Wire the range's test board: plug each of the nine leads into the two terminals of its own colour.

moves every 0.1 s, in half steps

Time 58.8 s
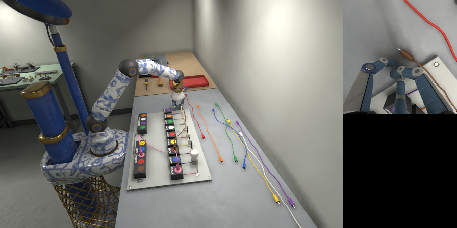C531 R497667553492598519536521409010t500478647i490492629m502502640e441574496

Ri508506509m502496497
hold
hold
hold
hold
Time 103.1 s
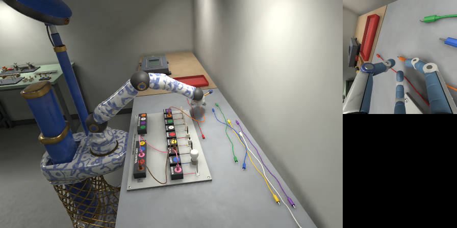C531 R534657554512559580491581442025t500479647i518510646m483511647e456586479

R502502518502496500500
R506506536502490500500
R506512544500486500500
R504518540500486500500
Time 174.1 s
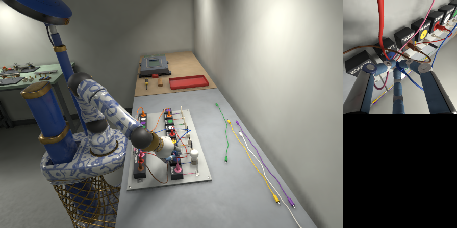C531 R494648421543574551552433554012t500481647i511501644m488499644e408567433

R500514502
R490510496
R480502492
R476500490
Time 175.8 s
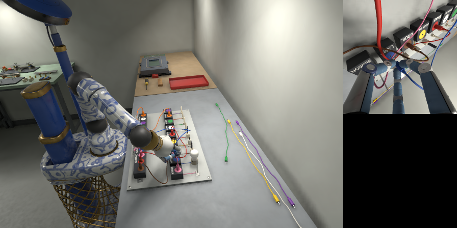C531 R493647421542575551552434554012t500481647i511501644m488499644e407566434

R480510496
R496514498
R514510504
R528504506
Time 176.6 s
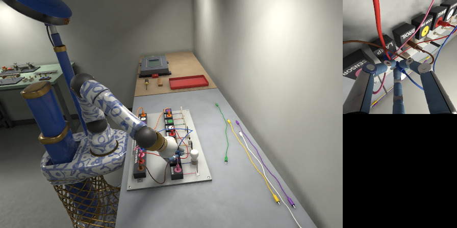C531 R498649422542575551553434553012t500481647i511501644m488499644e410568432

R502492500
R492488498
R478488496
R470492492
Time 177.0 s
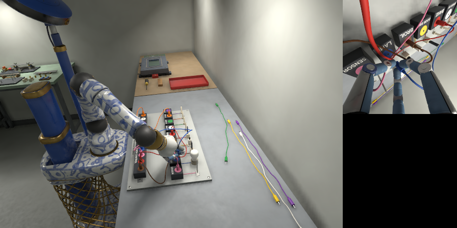C531 R497648422542575551553434553012t500481647i511501644m488499644e409567433

R478494492
R492498498
hold
hold
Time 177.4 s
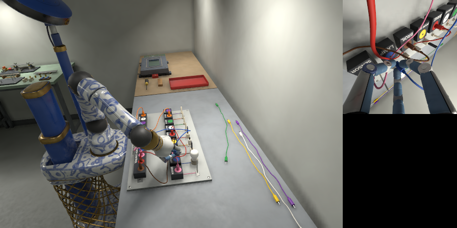C531 R493647421542575551553434553012t500481647i511501644m488499644e407566434

hold
R500506498500500502500
R500512498498500504500
R500514500
R500514502
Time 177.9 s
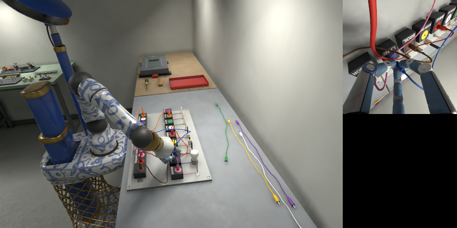C531 R493649421541576550554435554012t500481647i511501644m488499644e408567434

R500512500
R500512500
R500510500
R500510500
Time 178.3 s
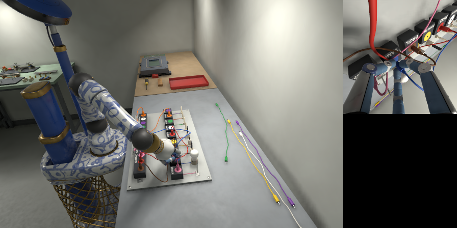C531 R493651421541576550554435554011t500482647i511501644m488500644e409567433

R500510500
R500510500
hold
hold
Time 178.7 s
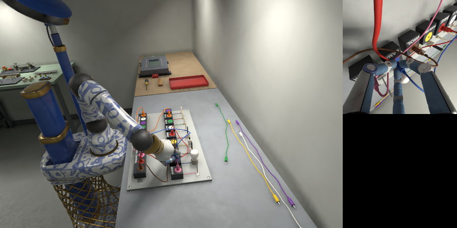C531 R493652421541576550554435554010t500484646i511501644m488500644e409568432

hold
R502508502
R502510502
hold
hold
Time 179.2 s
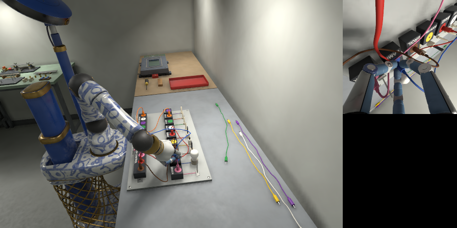C531 R493653421541576550554435554009t500485645i511501644m488500644e409568432

R500506502
hold
hold
Rt500496500i510506499m489506499
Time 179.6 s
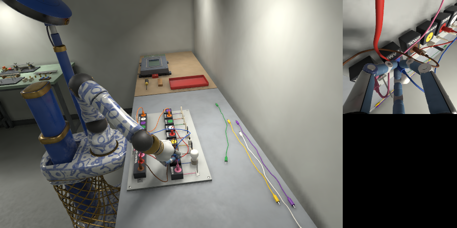C531 R493653421541576550554435554010t500485645i511501644m488500644e409568432

Rt500495500m490506499
Rt500493501i510506498m490506498
Rt500495503i508505501m494505501
Rt500496503i501503503m501503503
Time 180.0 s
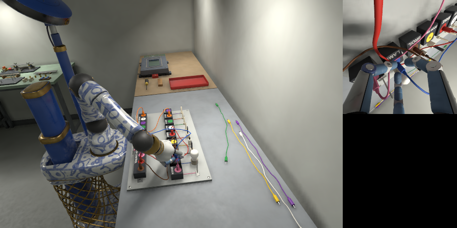C531 R493653421541576550554435554025t500485644i522508643m478507643e409568432

Ri497502504m504502503
Ri495500503m505501502
hold
hold
hold
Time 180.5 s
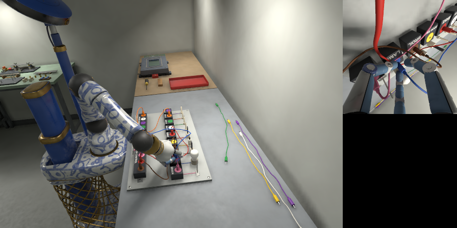C531 R493653421541576550554435554020t500486644i517509646m483509646e409568432

hold
hold
R502496502488500510500
R504490504476500522500
R506482506462500532500
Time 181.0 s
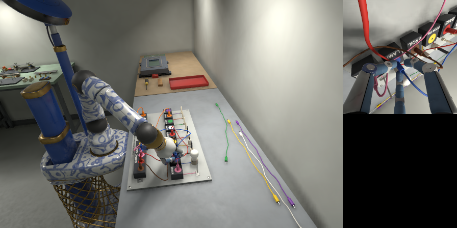C531 R494652421533585541560448560021t500483645i517509646m483509646e411566436

R506476506452500540500i499501500
R506474508450500540500
R510476508454500538500
R508482504462500530500
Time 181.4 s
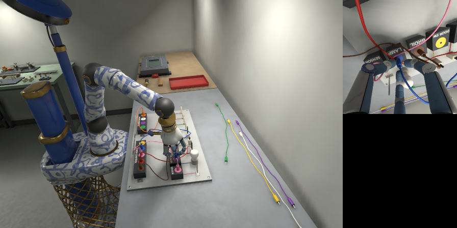C531 R494649421510599513568483571022t500481646i517510646m483509646e417563448

R506488504472500522500
R502492502484500512500
hold
R500500500
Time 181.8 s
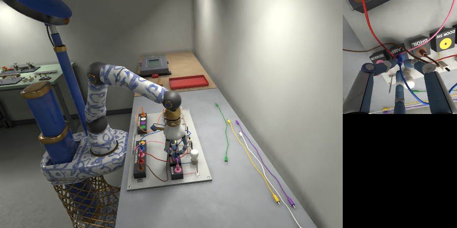C531 R494647421500600500570500572022t500481646i516510646m483509646e421563450

hold
hold
hold
R490482494t500497500i503501500m498502500
R480466486500494500500
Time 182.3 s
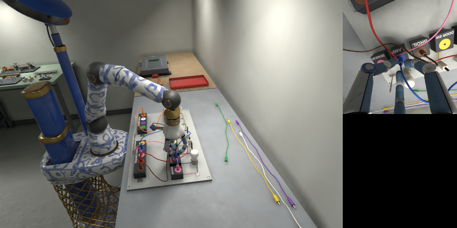C531 R494646421500600500569500572023t500481646i517510646m483509646e420563451

R468468480500466500500i502501500
R462484478500436502500
R460496478500420502500
R462500482500416502500
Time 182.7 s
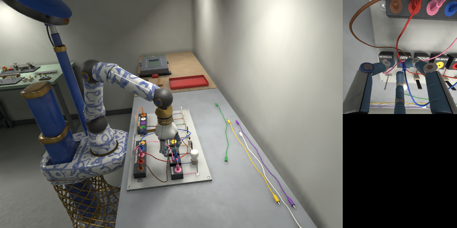C531 R486642417500600500538500593028t500478646i519511646m481511646e415561451

R462502484500420500500
R462504488500430500500
R476504492500458500500e482496496
R492502496500484502500
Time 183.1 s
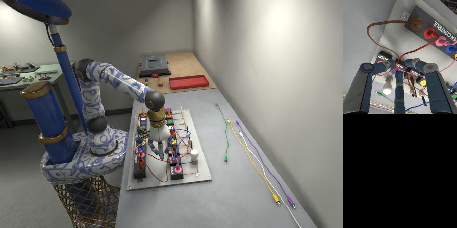C531 R480642414500600500490500600028t500478646i519511646m481511646e410559452

hold
hold
R498516502
R496534500
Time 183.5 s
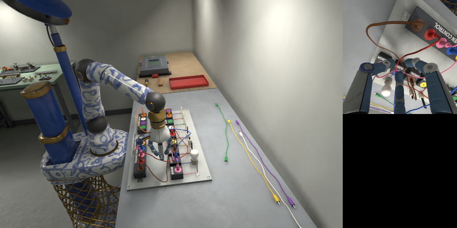C531 R479645414499600500490500599028t500478646i519511646m481511646e410560451

R496542500
R498538500
R498530500
R498524500
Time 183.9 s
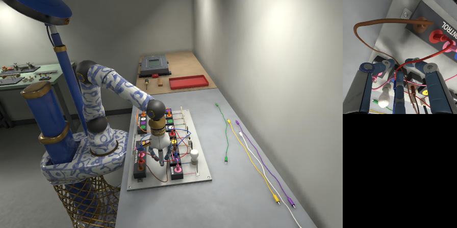C531 R479652414499600500490500600028t500478646i519511646m481511646e411560449

R500514500
R500508500
hold
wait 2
Rt500504500i496498500m503498500
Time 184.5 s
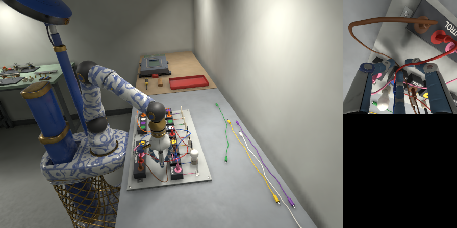C531 R479654414499600500490500600028t500478646i519511646m481511646e411561449

hold
Rt500504500i496498500m504498500
Rt500504500i496498500m504498500
Rt500504500i496498500m504498500
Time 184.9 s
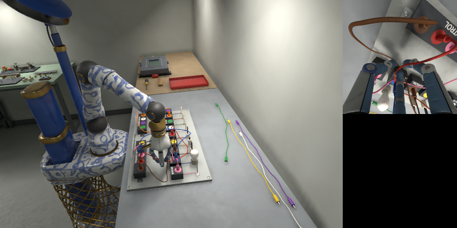C531 R479654414499600500490500600018t500483646i515508647m485509646e411561449

Rt500504500i496497500m504498500
Rt500504500i496497500m504498500
Rt500504500i496497500m504498500
Rt500504500i495498500m504497500
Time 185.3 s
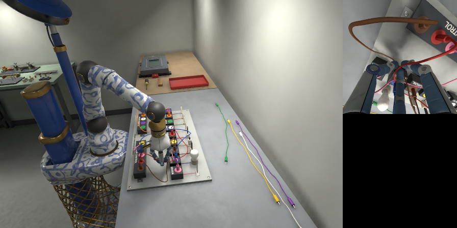C531 R479654414499600500490500600008t500489646i510505647m489507647e411561449

Rt500504500i495498500m504497500
Rt500504501i495497500m505497500
Rt500504500i495497499m505497499
Rt500506500i494496499m506496499
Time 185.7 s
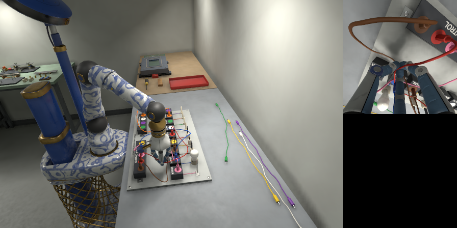C531 R479654414499600500490500600001t500492648i506504648m491505648e411561449

Rt500507499m507496499
Rt500508499m508495498
Rt500511494i488492492m514492491
Rt500526482i470481474m532481473
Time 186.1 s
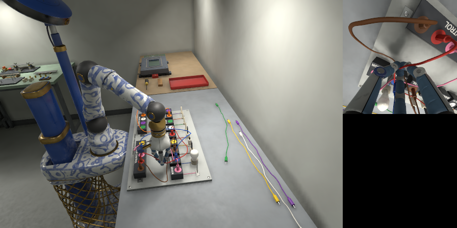C531 R479654414499600500490500600000t500494649i504504649m493505650e411561449

Rt500537469i458474453m543474452
Rt500540465i456473444m545474445
Rt500539466i456473445m544474446
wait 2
R502494486
R504490472
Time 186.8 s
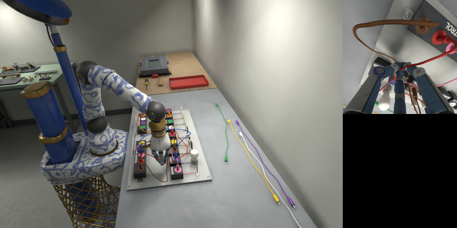C531 R479653412499600500490500600000t500496648i503504648m494504648e412561448

R506484466
R504482470
R504488482
R502496492
